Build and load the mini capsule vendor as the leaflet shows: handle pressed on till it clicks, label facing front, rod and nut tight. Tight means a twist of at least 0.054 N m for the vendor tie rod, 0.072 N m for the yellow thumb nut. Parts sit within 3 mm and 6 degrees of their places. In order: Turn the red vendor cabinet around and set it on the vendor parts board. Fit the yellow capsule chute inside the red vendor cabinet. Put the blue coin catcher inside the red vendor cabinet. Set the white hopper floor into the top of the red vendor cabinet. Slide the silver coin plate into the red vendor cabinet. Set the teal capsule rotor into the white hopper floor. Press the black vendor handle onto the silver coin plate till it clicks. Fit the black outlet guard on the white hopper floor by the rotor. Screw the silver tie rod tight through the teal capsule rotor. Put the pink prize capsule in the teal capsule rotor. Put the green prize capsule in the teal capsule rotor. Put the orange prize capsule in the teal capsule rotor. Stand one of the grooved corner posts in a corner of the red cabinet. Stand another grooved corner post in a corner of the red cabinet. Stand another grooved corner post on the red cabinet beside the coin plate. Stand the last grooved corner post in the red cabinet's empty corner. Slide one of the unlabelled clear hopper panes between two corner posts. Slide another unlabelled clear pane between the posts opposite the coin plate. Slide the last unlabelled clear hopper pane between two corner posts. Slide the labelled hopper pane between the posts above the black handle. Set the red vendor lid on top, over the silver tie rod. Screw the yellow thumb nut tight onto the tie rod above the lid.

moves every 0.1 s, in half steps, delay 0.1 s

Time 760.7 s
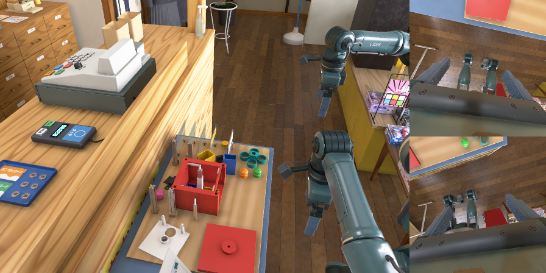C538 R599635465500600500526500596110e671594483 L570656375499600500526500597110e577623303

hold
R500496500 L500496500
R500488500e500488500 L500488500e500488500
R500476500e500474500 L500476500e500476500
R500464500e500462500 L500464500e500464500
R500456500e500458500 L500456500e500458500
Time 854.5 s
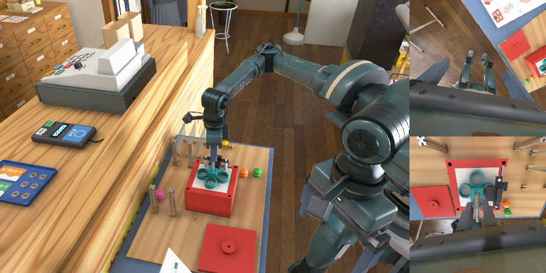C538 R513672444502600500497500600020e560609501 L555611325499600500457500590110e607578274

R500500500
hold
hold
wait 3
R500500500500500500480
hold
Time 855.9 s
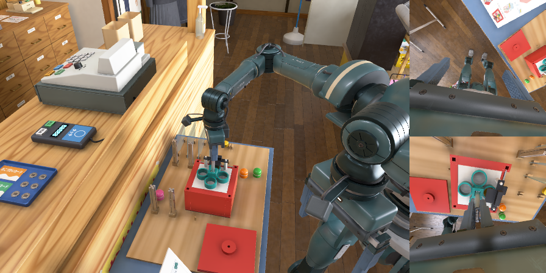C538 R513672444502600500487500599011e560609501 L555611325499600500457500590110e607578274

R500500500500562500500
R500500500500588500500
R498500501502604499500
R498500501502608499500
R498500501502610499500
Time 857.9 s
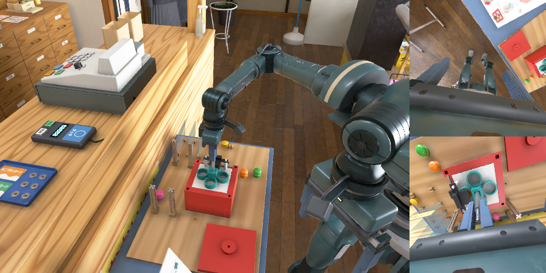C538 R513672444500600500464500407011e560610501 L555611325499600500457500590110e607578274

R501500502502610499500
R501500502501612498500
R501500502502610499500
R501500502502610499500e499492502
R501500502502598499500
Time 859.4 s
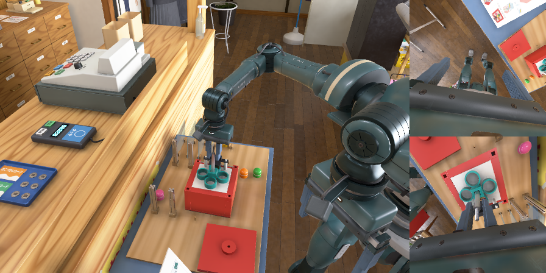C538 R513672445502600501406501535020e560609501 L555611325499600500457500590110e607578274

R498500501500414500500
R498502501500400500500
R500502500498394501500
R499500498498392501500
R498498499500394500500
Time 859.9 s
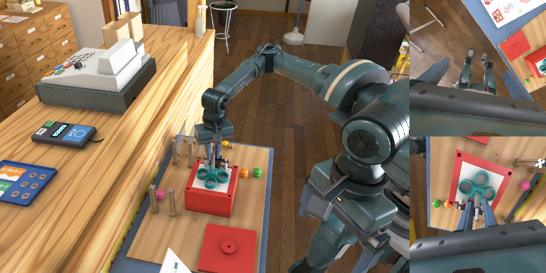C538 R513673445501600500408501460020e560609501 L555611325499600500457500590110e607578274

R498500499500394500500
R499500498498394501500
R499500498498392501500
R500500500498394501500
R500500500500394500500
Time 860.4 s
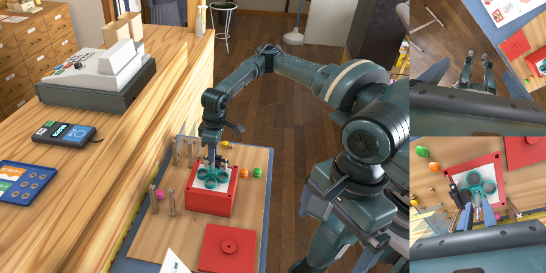C538 R513672444501600500482500402020e560609501 L555611325499600500457500590110e607578274

R499500498500394500500
R501500498498392501500
R501500498498392501500
R502500499498394501500
R502500499498394501500
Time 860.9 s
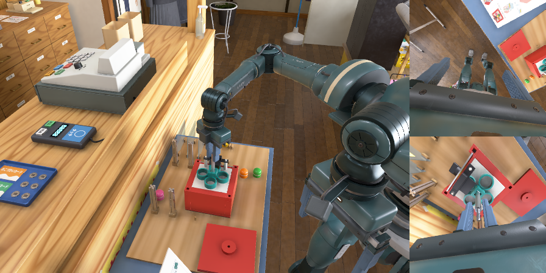C538 R513672444501600499572498430020e560609501 L555611325499600500457500590110e607578274

R500500500498392501500
R502500499500392500500
R502500499500392500500
R502500499498392501500
R502500499498392501500
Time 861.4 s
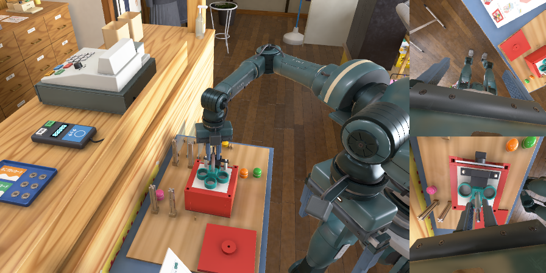C538 R513672444502600499598498521020e560610501 L555611325499600500457500590110e607578274

R501500502498394501500
R501500502500406500500
R501500502500426500500
R500500500500452500500
R500500500500478500500
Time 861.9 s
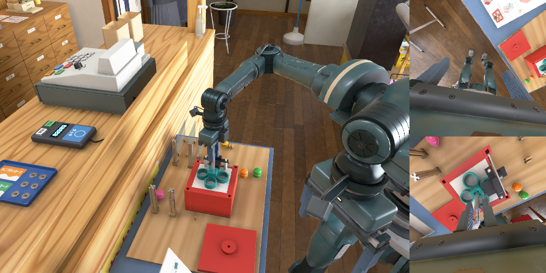C538 R513672444503600500546499589020e560610501 L555611325499600500457500590110e607578274

hold
hold
hold
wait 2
R500500500500500500480
hold
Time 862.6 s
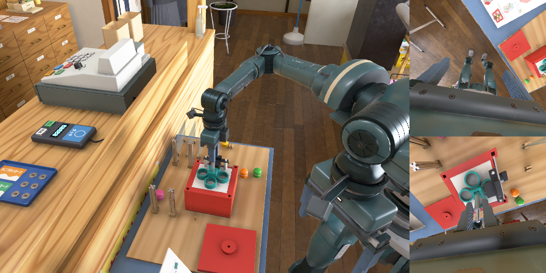C538 R513672444503600500538499593020e560610501 L555611325499600500457500590110e607578274

hold
hold
R500500500500512500500
R500500500500534500500
R500500500500560500500
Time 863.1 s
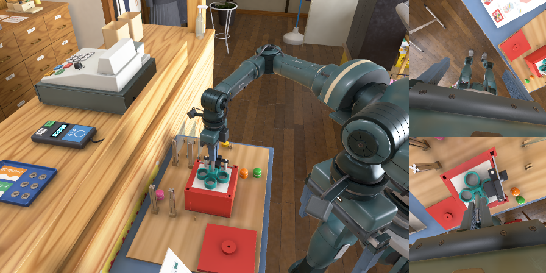C538 R513672444503600500544499590011e560610501 L555611325499600500457500590110e607578274

R500500500500584500500
R500500500502600499500
R498500499502608499500
R498500501502608499500
R498500501502606499500
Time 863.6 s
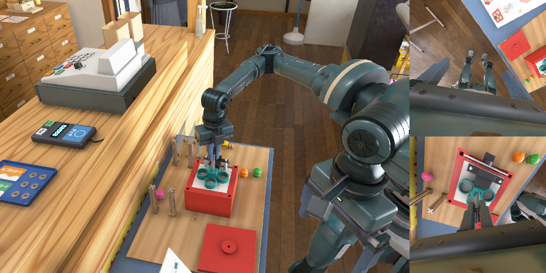C538 R513672444502600499596499528011e560610501 L555611325499600500457500591110e607578274

R498500501502606499500
R498500501501608498500
R498500501501606498500
R498500501501606498500
R499500502501608498500
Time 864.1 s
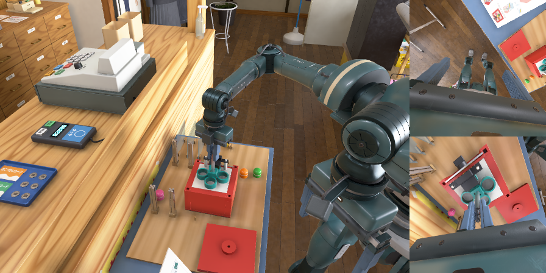C538 R513672444500600499577499436011e561610501 L556611325499600500457500590110e607578274

R499500502501608498500
R499500502501608498500
R499500502501608498500
R499500502499608498500
R499500502499608498500
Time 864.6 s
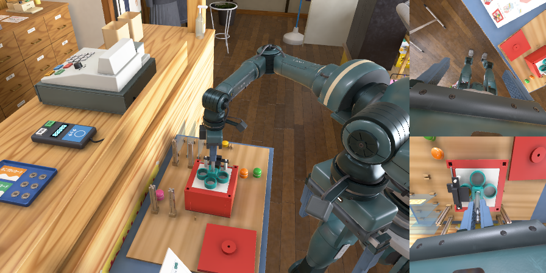C538 R513673444500600500490500401011e561610501 L555611325499600500457500590110e607578274

R499500502499608498500
R499500502499606498500
R499500502499606498500
R501500504502608499500
R501500504502608499500
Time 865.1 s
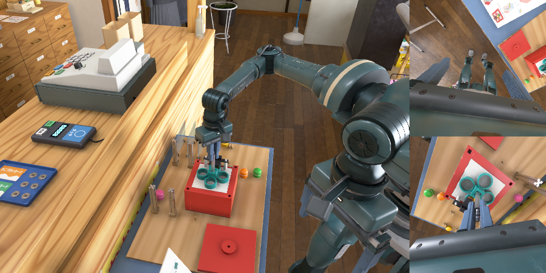C538 R513673444501600500412501453011e561610501 L555611325499600500457500590110e607578274

R501500504501608498500
R501500502501596498500
R501500502502574499500
R501500502502548499500
hold
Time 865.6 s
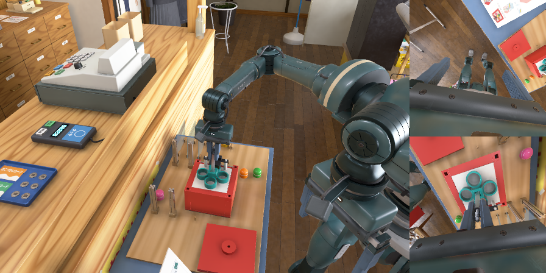C538 R513673444501600500406501533011e561611501 L555611325499600500457500590110e607578274

R501500502502506499514
R501500502500500500509
hold
hold
R500500500501488498500
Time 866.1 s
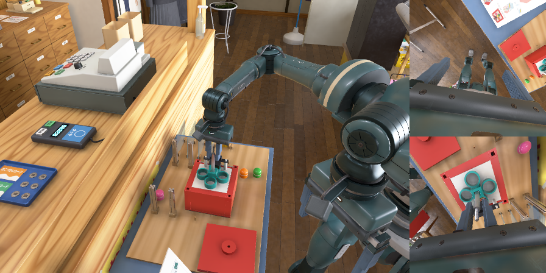C538 R513673445501600500408501538020e561610501 L555611325499600500457500591110e607578274

R500500500502468499500
R498500501500440500500
R498500501498414501500
R498500501498400501500e498492501
R500500500500394500500
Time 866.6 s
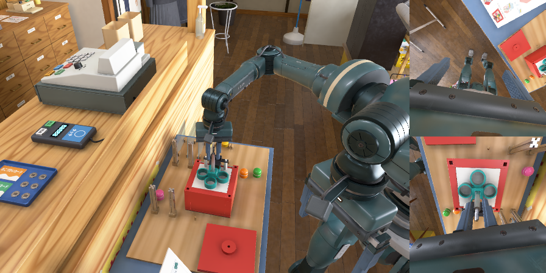C538 R513673445501600500401501489020e561611501 L555611325499600500457500590110e607578274

R498500499500392500500
R499500498498394501500
R498500499498394501500
R499500498498392501500
R499500498498392501500
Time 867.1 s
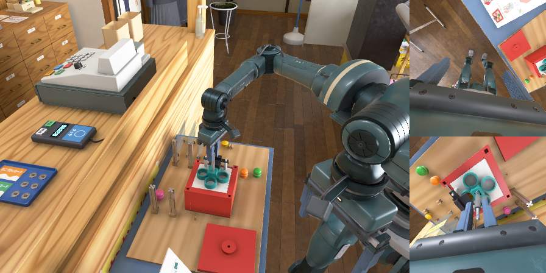C538 R513673444501600500455500411020e560610501 L555611325499600500457500590110e607578274

R499500498499394502500
R499500498501392502500
R500500500500394500500
R500500500500394500500
R502500499498394501500
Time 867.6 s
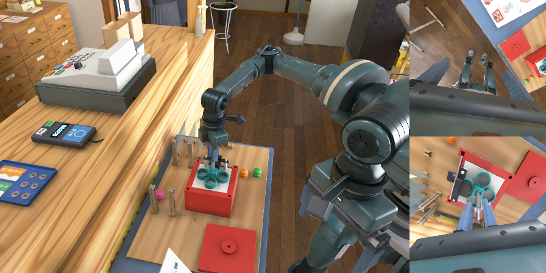C538 R513673444501600499548499412020e560610501 L555611325499600500457500591110e607578274

R501500498498392501500
R501500498498392501500
R501500498500392500500
R502500499500394500500
R502500501500394500500
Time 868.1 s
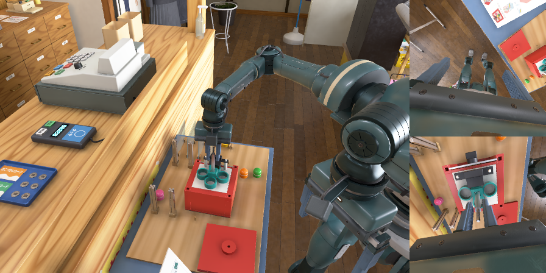C538 R513673443502600499600498492020e560611501 L555611325499600500457500591110e607578274

R502500501498394501500
R501500502498392501500
R501500502500392500500
R501500502500406500500
R502500499500426500500
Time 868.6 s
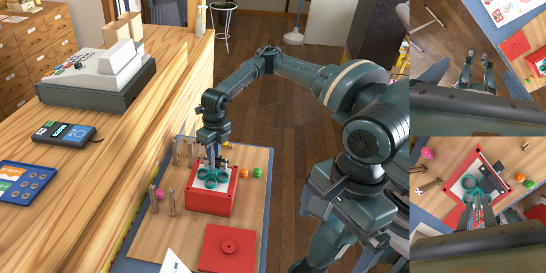C538 R513673444502600500563499578020e560611501 L555611325499600500457500590110e607578274

R500500500500452500500
R500500500500478500500
hold
hold
R500500500500500500495
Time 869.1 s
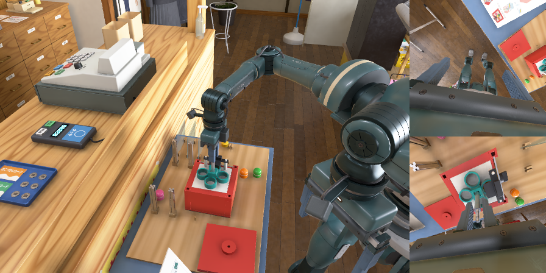C538 R513673444502600500538499593020e560611501 L555611325499600500457500590110e607578274

hold
R500500500500500500495
hold
R500500500500500500497
hold
R500500500500504500497
R500500500500524500497
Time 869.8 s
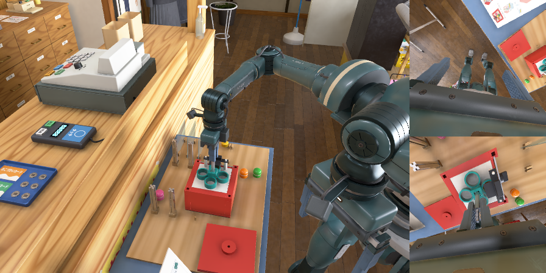C538 R513673444502600500537499593012e560611501 L555611325499600500457500590110e607578274

R500500500500548500497
R500500500500578500497
R500500500500600500500
R498500499502610499500e496494499
R498500499502612499500
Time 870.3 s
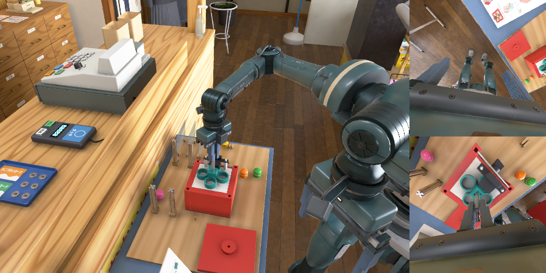C538 R513673444502600499580499561011e561611501 L555611325499600500457500590110e607578274

R498500501500614500500
R498500501500612500500
R498500501502614499500
R498500501501614498500
R498500501499612498500
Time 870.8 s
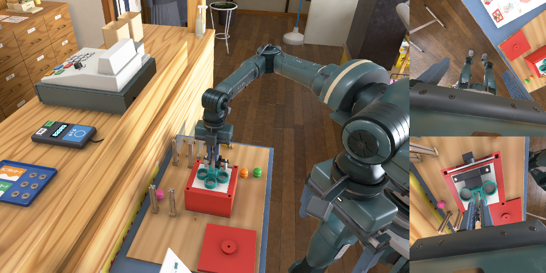C538 R513673444501600499593499463011e560610501 L555611325499600500457500591110e607578274

R498500501500614500500
R497500503502612499500
R499500502502614499500
R499500502502614499500
R499500502500614500500
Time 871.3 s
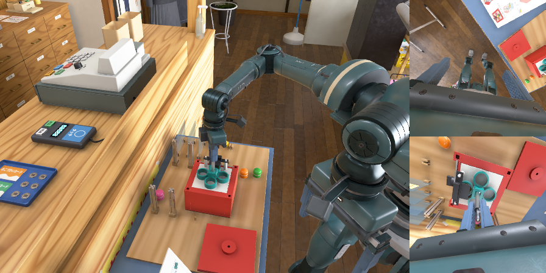C538 R513673444501600500516499401011e560610501 L556611325499600500457500590110e607578274

R499500502500612500500
R499500502500612500500
R499500502502612499500
R501500504502614499500
R502500501499614498500
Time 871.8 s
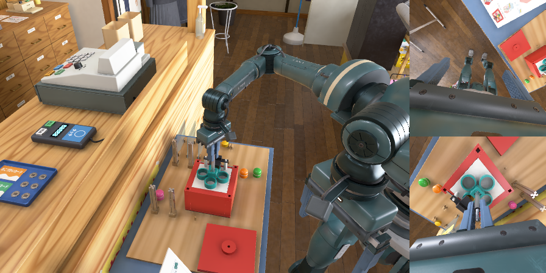C538 R513673444500600500423501436012e560610501 L555611325499600500457500590110e607578274

R502500501499610498500
R502500499502590499500
R500500500502568499500
R500500500500536500500
hold
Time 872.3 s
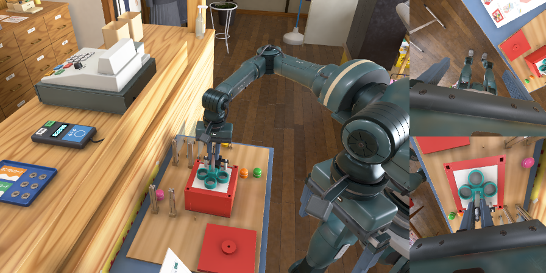C538 R513673445501600501402501517012e561611501 L555611325499600500457500591110e607578274

R500500500500502500500
hold
R500500500500500500509
hold
hold
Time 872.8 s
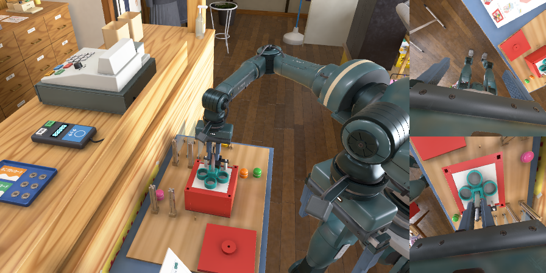C538 R513673445501600501403501523019e561610501 L555611325499600500457500590110e607578274

hold
R500496500
R500476500
R500448500
R498418501500496500500
R492402500501490502500
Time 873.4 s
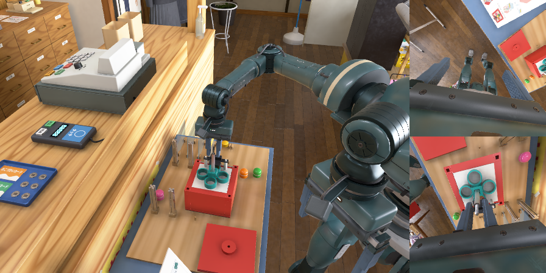C538 R513667445501600501403501523020e561609501 L555611325499600500457500590110e607578274

R479418499502474506500
R467446499501458510500
R460480498501454512500
R462504498501456512526e493500496
R460520498501454512500e498498499
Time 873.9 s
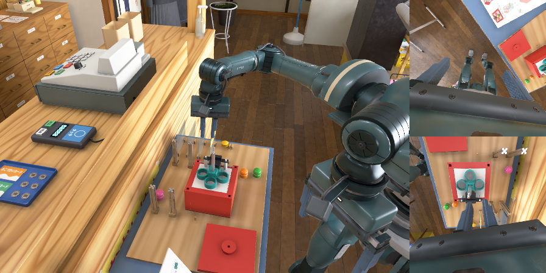C538 R507650444495600500400495496020e558609500 L555611325499600500457500590110e607578274

R456526497502448514500
R451534496502440516500
R445534496505434519500
R447532496507438519500
R455528495507446517500
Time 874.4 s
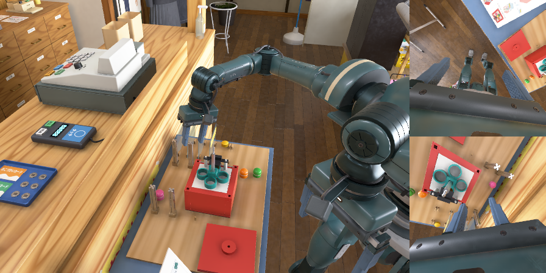C538 R494657444482598496416483448046e557611499 L555611325499600500457500591110e607578274

R460524498508452514500
R462522498508456514500
R455528495511448518500
R447532496514440523500
R445534496516438523500
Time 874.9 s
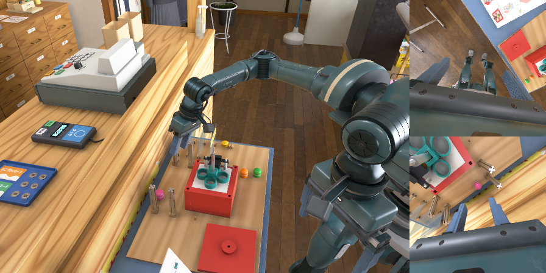C538 R483665443471595492453479415046e555614497 L555611325499600500457500590110e607577274

R449532497518442522500
R458526497515452519500
R466524497513460517500
R464540497515460517500
R460562496517456518500
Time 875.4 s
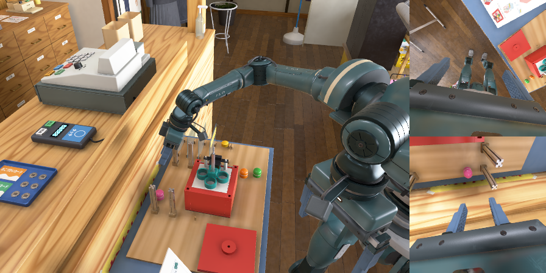C538 R471673442459590488502488401046e553618494 L555611325499600500457500590110e607577274

R465582495512462515500
R477594498507476511500
R489598499503490505500
R498594499e492530479
R500576500
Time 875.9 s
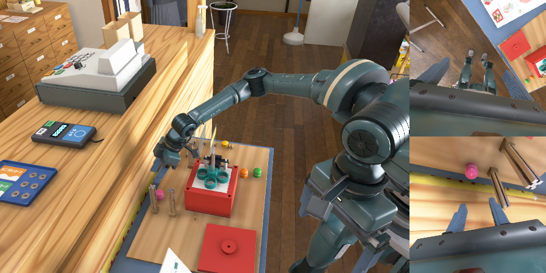C538 R463694442453587485530500405046e550627489 L555611325499600500457500590110e607577274

R500556500
R502532499
hold
hold
hold
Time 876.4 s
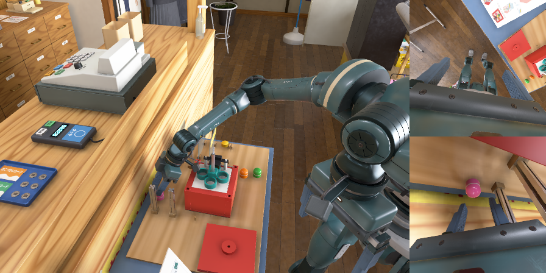C538 R464707442452587485530500405046e549631486 L555611325499600500457500590110e607577274

R503512505
R506526509
R506538507
R502540501
R500528500
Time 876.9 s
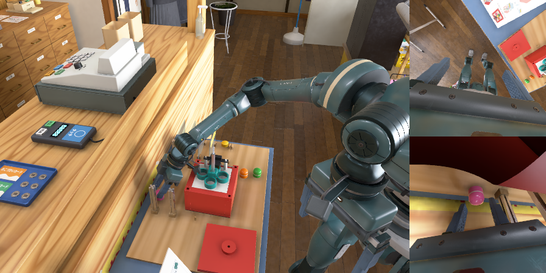C538 R465712443452587485530500404046e550633485 L555611325499600500457500591110e607578274

R500510500500500500460
R500498500500500500460
R500498500500500500460
hold
hold
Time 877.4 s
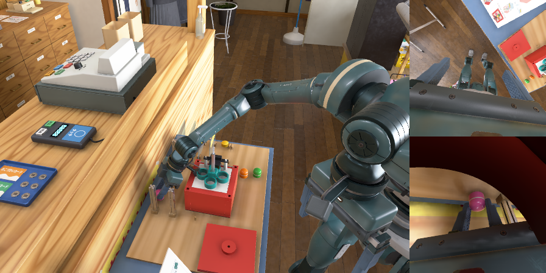C538 R465715443452587485530500404030e550634484 L555611325499600500457500591110e607578274

hold
R499496498
R500476500
R500448500
R501414502
R502390501
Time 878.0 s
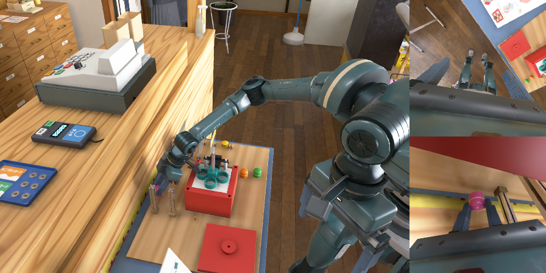C538 R465707443452587485530500404030e550632486 L555611325499600500457500590110e607578274

R502376501
R504372501500500500500
R515374502500506500500
R532378502500514500500
R560392500499528498500
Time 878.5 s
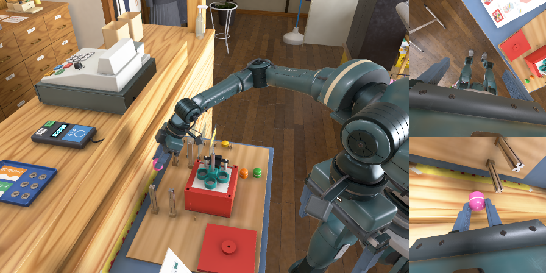C538 R467675443451586487526500404030e553619494 L555611325499600500457500590110e607578274

R587412501499540498500
R606430503501548498500
R616446502501552498500
R620450501499556498500
R620456501499556498500
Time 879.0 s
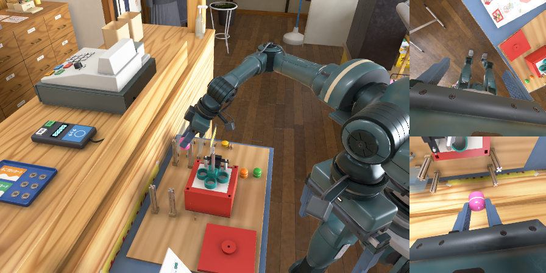C538 R492654443451587506488500401030e560609501 L555611325499600500457500590110e607578274

R615468502499552498500
R602486502501548498500
R579516500501536498500
R553544498499526498500
R531560500499516498500
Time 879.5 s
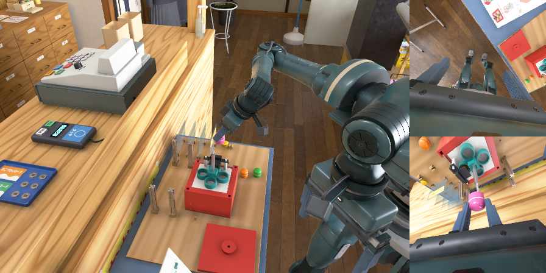C538 R518650443458587525450501413030e560608501 L555611325499600500457500590110e607578274

R516562498
R506560498
R502558499
R499556498498500501500
R499554498
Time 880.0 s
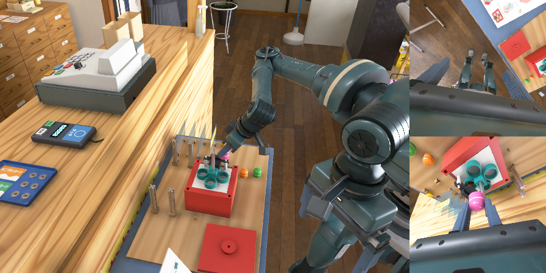C538 R521666443459587527446501416030e560612500 L555611325499600500457500591110e607577274

R499554498
R500554500
R500550500
R499544498e495512495
R499526498e495506495
